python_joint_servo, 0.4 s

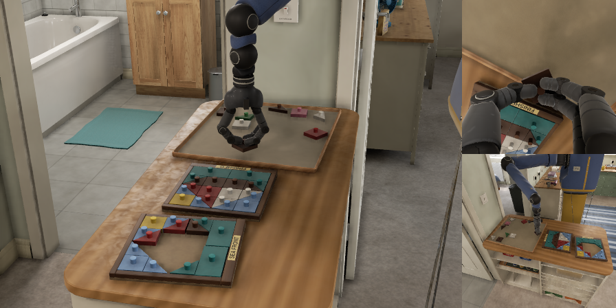R joints 97 53 -122 108 -64 -5 -54, 673 -388 58, 1 1 -100, -95 -30 -1, 2, tips 0 -14 159, 15 11 160, -15 9 160. Torso joints 839. Base. Camera 440 1244 777, 15 -90 -42, -99 -16 -2
arm.servo_j([1.699, 0.922, -2.137, 1.891, -1.110, -0.079, -0.950])
arm.gripper.move(0.002)
arm.move_thumb(0.000, -0.014, 0.159)
arm.move_index(0.015, 0.011, 0.160)
arm.move_middle(-0.015, 0.009, 0.160)
torso.move(0.839)
base.move(0.000, 0.000, 0.000)

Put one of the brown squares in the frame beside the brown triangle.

arm.servo_j([1.683, 0.763, -2.081, 1.903, -1.144, -0.069, -0.602])
arm.gripper.move(0.000)
arm.move_thumb(0.000, -0.012, 0.158)
arm.move_index(0.015, 0.009, 0.159)
arm.move_middle(-0.015, 0.008, 0.159)
torso.move(0.828)
